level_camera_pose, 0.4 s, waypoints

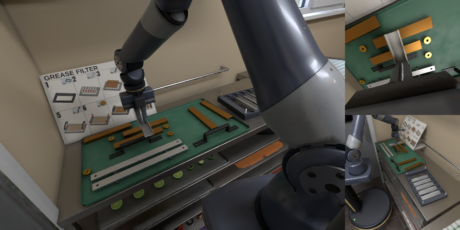R -146 323 505, -2 100 2, 92 1 39, 7. Base. Camera 417, -5 52 85, 99 10 0
R463581376498600502592501539007 B500500500

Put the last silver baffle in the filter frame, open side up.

R487581387499600503592500538011
